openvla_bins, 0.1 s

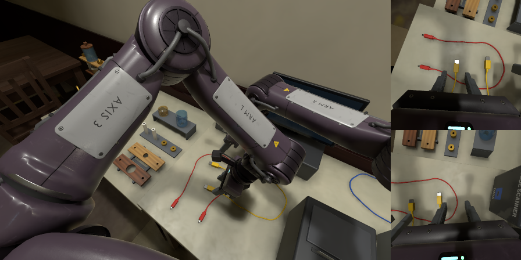R 114 55 673, -28 56 78, 38 -68 63, 43. L 77 182 580, -37 50 78, 40 -67 62, 43. Base. Camera 610, 0 -68 -73

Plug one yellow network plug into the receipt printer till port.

128 128 128 128 128 128 100 125 133 135 128 128 128 96 128 128 128
